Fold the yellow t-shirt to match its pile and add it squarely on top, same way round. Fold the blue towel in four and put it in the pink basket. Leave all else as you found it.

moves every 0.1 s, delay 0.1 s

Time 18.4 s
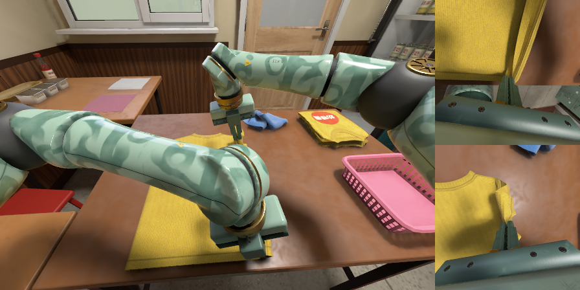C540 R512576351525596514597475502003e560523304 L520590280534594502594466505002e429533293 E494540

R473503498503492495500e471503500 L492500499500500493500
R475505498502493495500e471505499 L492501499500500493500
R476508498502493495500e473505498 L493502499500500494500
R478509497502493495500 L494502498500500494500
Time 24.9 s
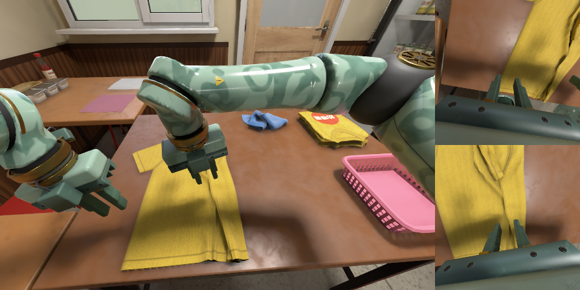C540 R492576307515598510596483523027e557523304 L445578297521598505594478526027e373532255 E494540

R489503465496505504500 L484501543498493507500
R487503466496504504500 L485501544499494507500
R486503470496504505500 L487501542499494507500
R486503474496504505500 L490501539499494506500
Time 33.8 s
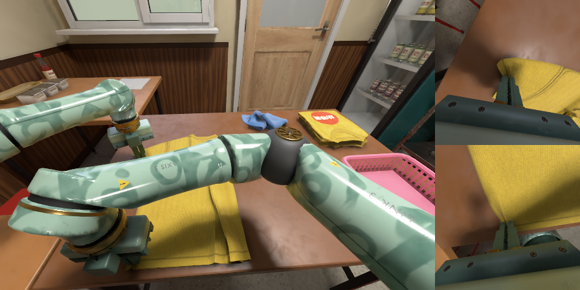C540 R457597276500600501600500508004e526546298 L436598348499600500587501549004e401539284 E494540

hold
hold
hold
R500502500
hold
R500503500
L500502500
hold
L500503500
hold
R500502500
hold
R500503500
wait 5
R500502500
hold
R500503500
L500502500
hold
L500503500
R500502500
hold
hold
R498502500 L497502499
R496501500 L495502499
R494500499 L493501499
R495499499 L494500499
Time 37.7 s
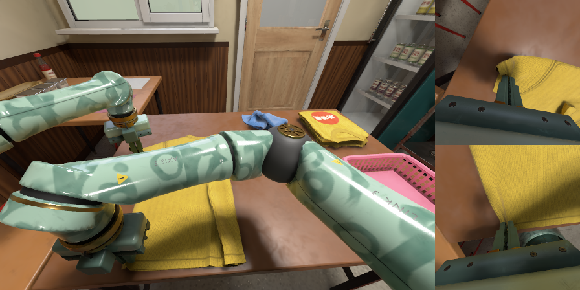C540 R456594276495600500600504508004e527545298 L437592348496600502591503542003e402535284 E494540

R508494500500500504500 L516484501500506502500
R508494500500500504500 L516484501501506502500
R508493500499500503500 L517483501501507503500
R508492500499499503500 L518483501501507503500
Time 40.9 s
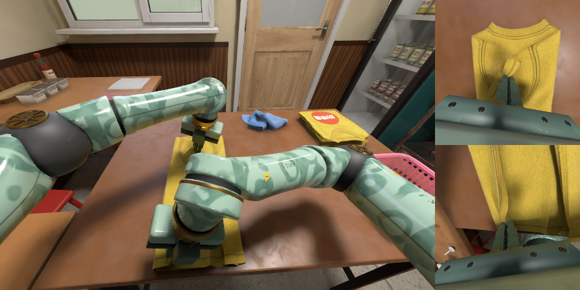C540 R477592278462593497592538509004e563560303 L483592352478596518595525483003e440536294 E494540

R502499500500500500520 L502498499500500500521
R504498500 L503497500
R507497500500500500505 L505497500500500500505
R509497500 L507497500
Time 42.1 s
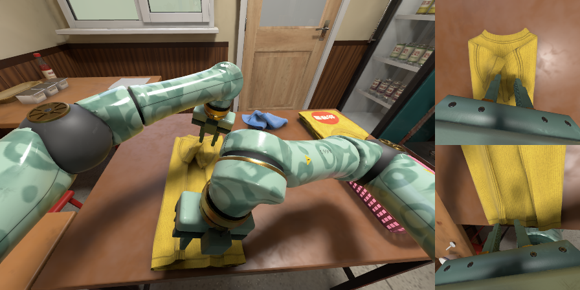C540 R488583279462593496592538509029e574555303 L492583353478596518595525483029e451532293 E494540

hold
R500500499
hold
hold
B502501500
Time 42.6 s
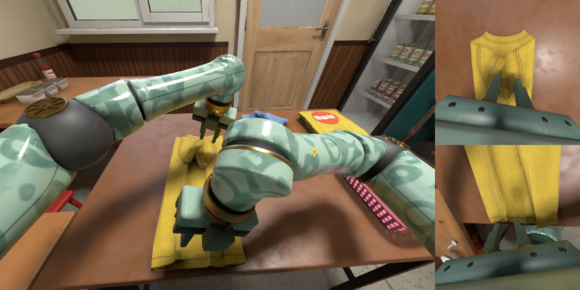C540 R488582279462593496592538509029e574554303 L492581352478596518595525483029e451531292 E494540

B506502500
B510503500
B512503500
B513504500
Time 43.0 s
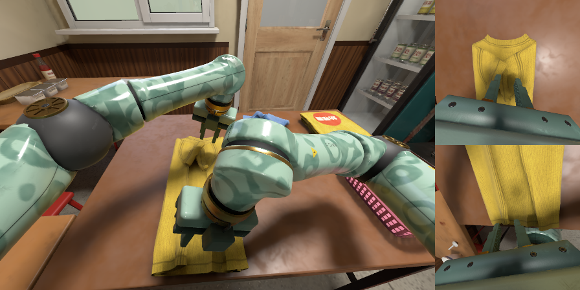C540 R488582279462593496592538509029e574554303 L492582352478596518595525483029e451531292 E494540

B513504500
B511503500
B507502500
hold
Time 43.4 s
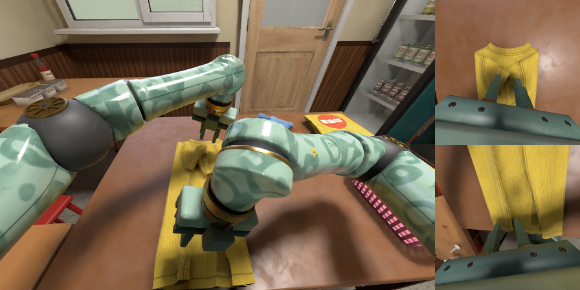C540 R488582279462593496592538509029e574554303 L492582352478596518595525483029e451531292 E494540

hold
hold
hold
hold
R507498504499503499500 L494498499499503499500
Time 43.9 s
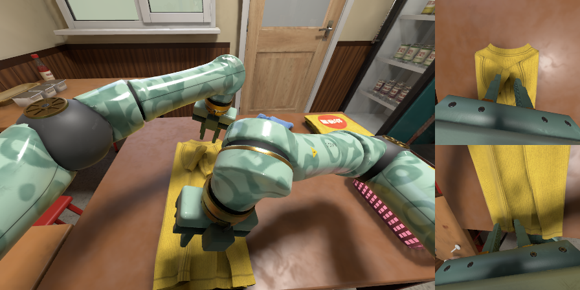C540 R488582279462593496592538509029e574554303 L492582352478596518595525483029e451531292 E494540

R514496509498506498500 L487497498498507498500
R518496513498508498500 L482497498498508498500
R519496515498510497500 L482497498498509497500
R521496516497511497500 L481496499497510497500
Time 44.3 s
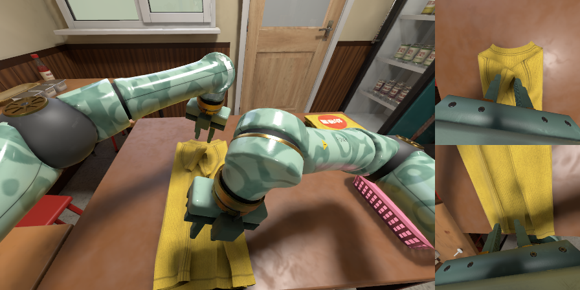C540 R494580283464593497593536499029e581553302 L487581352482597518594522473029e441531293 E494540

R521496518497511496500 L479497499497511497500
R522496519497511496500 L479497499497512497500
R522496521497512496500 L479498499497513497500
R521497523497513496500 L480498499496513496500
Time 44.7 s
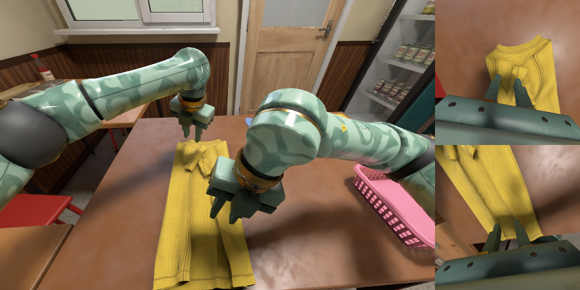C540 R504579292469595498593530481029e590550299 L478579352491598516588516456029e429533293 E494540

R519498524496514496500 L481498500496514496500
R516498525496514496500 L483498500496514496500
R514498526496515495500 L485499501496514496500
R510498527496515495500e498496501 L489499502496515496500
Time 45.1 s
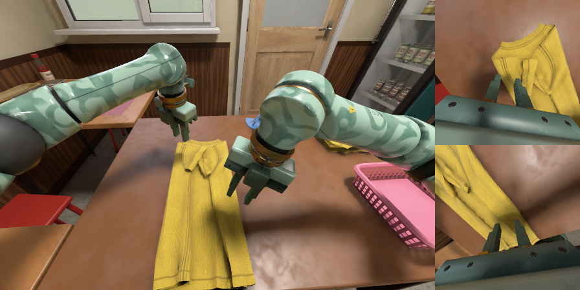C540 R512578303474597498589523460029e595547297 L470579352500599511578507438029e422536292 E494540

R506499528497515495500 L493499502496516496500
R501500530497516496500 L496499503498515497500
R497500532497517497500 L498500505500515499500
R495501535497518498500 L499502506500515499500
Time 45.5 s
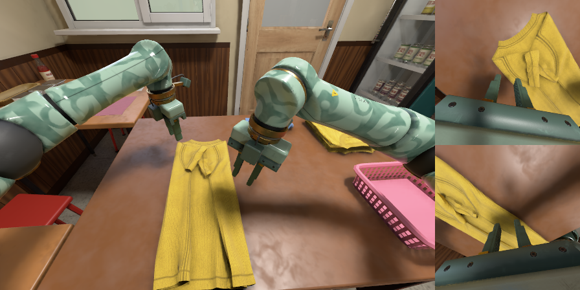C540 R514578316480598498578514439029e591545299 L467579354508600506561500421029e422538292 E494540

R494503537498517498500 L499504507500514499500
R493504540498517498500 L499504508501514499500
R492504540498517498500 L499505508501514499500
R492505539498517498500 L499506507501514499500
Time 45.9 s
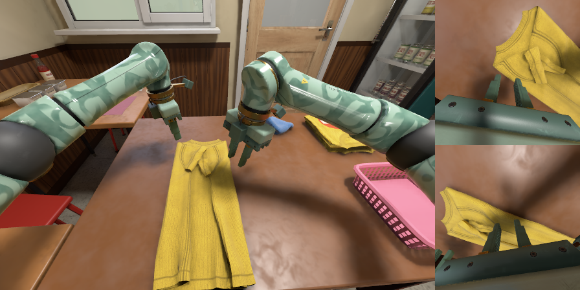C540 R511579333483598498559509420029e582544303 L466581357511599504542499409029e426540293 E494540

R492505538499517498500 L499506507501514500500
R492506535499517498500e472501506 L500505507501514500500
R492506531499516499500 L500505506501513499500
R492506526499514499500 L500505504501512499500
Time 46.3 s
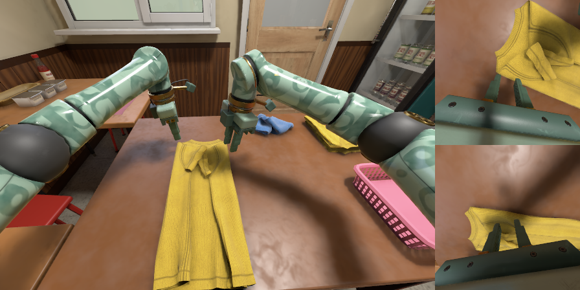C540 R508582349485599498537504407029e570543305 L466584360513599502522499402029e431541293 E494540

R493505523499513499500 L499505503501510500500
R494505519499510499500 L500504502501506500500
R494506516500507499500 L501504502
R494507514501505500500 L501504502
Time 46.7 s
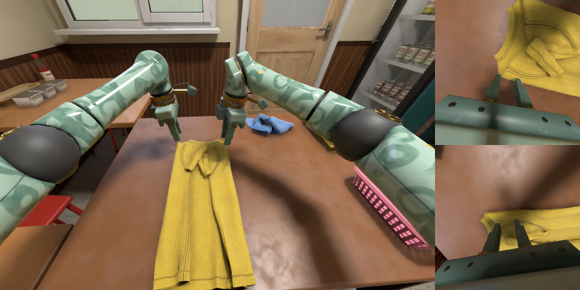C540 R505585358486599498520500402029e559542306 L466587362514599501510500400029e433542293 E494540

R495507512500504500500 L501503502
R496506510500504500500 L502503501
R496505508500504500500 L502503500
R497506506500504500500 L501503500
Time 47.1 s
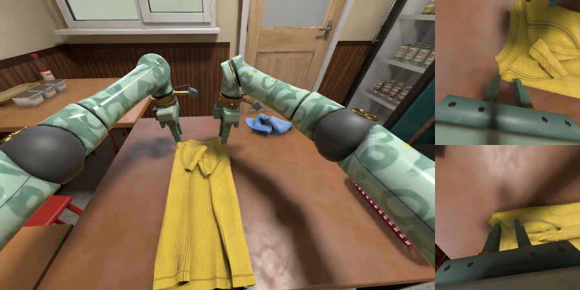C540 R504588363486599498514500401029e552542305 L467589362514599501510500400029e435543294 E494540

R498505504500503500500 L501502500
R499502502
hold
R500499500
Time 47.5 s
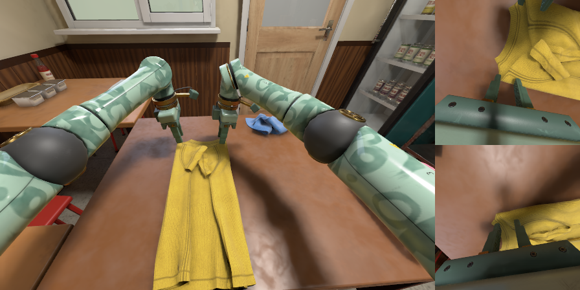C540 R503590365486599498510499401029e549542305 L467590363514599501510500400029e435543294 E494540

hold
L500499500
R500499499
hold
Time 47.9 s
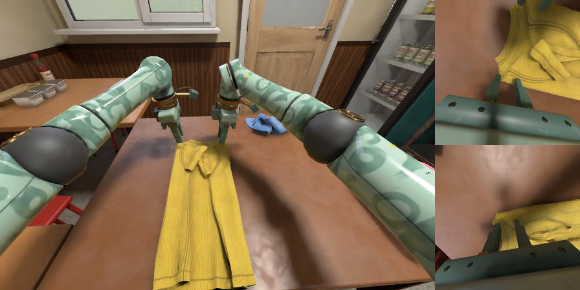C540 R503590365486599498510500401029e549542305 L467590363514599501510500400029e436543294 E494540

hold
R500501499 L501501498
R500503499 L501504498
R501505499501501500500 L500505498
R501505499 L500505497
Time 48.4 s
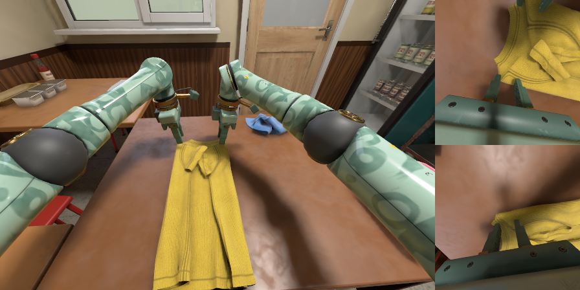C540 R503591365486599498510500401029e550543305 L467591362514599501510500400029e435544294 E494540

R501504499 L501505497
R500504499 L501505498
R501504499 L501504498
R501504499 L501504497
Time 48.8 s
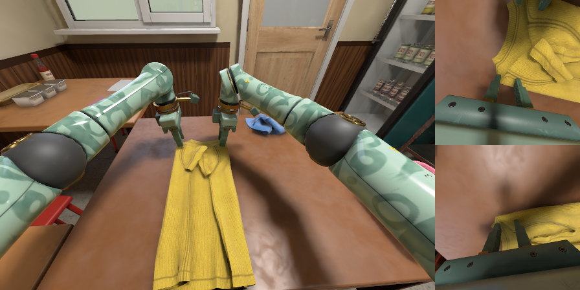C540 R503593365486599499510500400029e551544305 L468593362514599501510500400029e433546293 E494540

R501504499 L500505497
R501504499 L500505498
R500503499 L500503499
R500501499 L501501499
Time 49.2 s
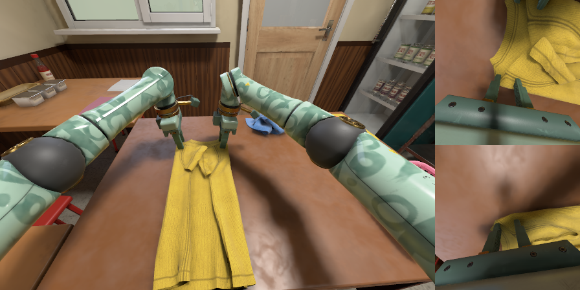C540 R503595365486599499510500400029e551546305 L468596361514599501510500400029e432547293 E494540

R500500499
L500499499
hold
hold
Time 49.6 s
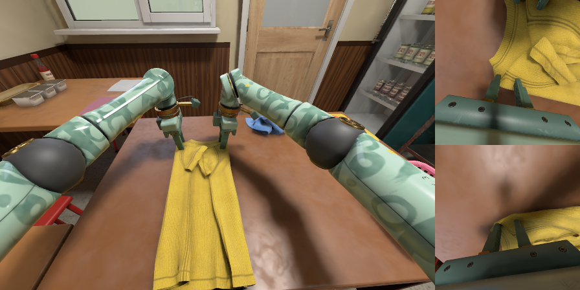C540 R503596365486599499510500400029e551546305 L468596361514599501510500400029e432548293 E494540

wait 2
R500501499 L500501500
R500502499500500500497 L501502500500500500496
L501503499
R500502500 L501503499
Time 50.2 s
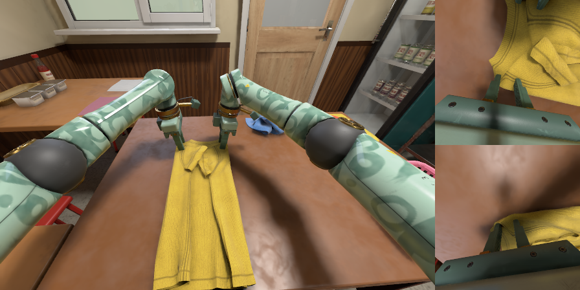C540 R503596365486599499510500400026e551546305 L468597361514599501510500400025e433548293 E494540

L500503500
R500502500 L500503500
L500503500
R500503500 L500503500
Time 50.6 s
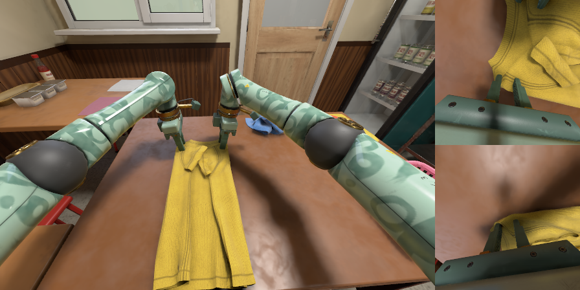C540 R503596365486599499510500400026e551546305 L468598361514599501510500400025e433549293 E494540

hold
L500503500
hold
R500503500500500500495 L500503500500500500496
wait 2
L500504500
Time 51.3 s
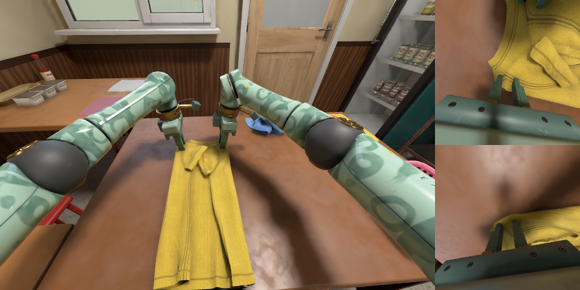C540 R503596365486599499510500400021e551546305 L468598361514599501510500401021e433549293 E494540

R500503501501500500495 L500504500500500500495
L500503500
R500503501500500500496 L500503501500500500495
hold
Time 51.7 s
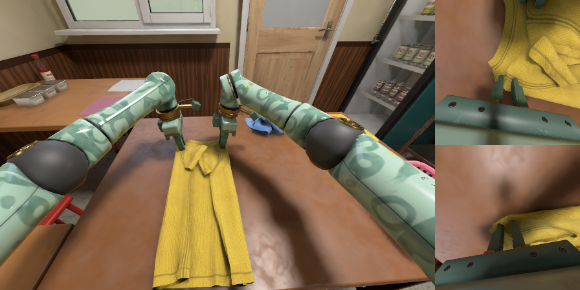C540 R503596365486599499510500400013e551546305 L468598361514599501510500401012e433549293 E494540

R500503501500500500494 L500503500500500500494
R500503501500500500494 L500504500500500500494
hold
hold
